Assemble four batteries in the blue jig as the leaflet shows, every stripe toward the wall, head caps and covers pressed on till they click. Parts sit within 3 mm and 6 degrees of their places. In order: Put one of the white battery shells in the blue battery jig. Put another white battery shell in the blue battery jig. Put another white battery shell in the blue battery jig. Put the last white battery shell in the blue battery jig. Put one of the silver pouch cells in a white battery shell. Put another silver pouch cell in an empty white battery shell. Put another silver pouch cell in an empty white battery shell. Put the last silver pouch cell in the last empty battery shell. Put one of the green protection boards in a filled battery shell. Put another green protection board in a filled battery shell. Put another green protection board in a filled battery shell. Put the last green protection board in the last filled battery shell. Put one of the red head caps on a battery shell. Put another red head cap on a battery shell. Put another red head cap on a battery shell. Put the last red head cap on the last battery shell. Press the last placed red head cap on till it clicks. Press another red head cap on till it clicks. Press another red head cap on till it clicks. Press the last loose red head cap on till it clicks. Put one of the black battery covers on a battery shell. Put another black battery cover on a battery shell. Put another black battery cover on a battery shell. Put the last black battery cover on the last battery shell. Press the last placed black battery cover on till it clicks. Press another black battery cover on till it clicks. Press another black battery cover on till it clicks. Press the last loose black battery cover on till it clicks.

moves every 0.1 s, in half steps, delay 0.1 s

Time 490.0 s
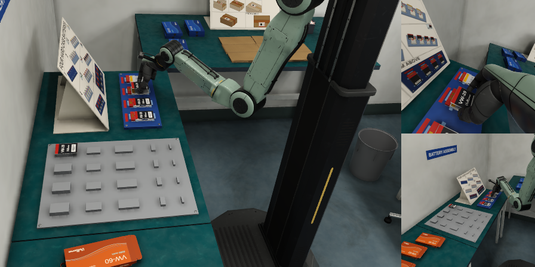C536 R457718626465594493477499597032t519520648i519590650m508553580r487550571e557680552

R497510500
R498508501
R500506500
R503504500
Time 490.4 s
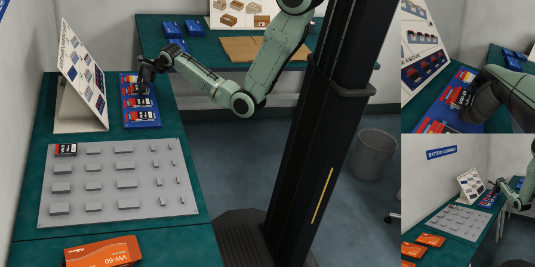C536 R456719626465594494477498597032t519520648i519590650m508553580r487550571e557680552

hold
R503502500502498499500
Rt499504500i501496500
Rt499501500i500499500
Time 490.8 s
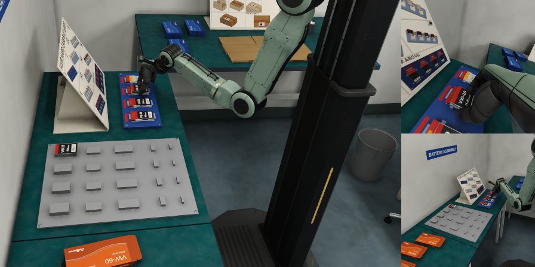C536 R457720626465594494477498597032t520520649i519590650m508553580r487550571e557680552

Rt499500500i500501500
Rt500499500
Rt499498500
Ri500501500
Rt499495500i500503500
